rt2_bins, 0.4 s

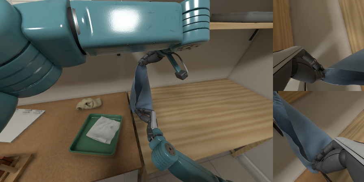R 482 -86 174, 76 64 -16, 64 -76 0, 0, tips 15 43 125, 22 50 126, 3 46 124. L 539 -122 406, 51 56 -65, -77 63 -6, 0, tips 15 -43 124, 22 -51 126, 4 -44 123. Base. Head -12 38. Camera 178 -18 551, 77 -16 -62, -21 -98 0

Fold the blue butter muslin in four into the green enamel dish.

0 125 117 125 125 130 138 254 128 128 128 128 128 128 128 128 128 124 131 126 116 138 145 255 128 128 128 128 128 128 128 128 128 128 128 128 128 128
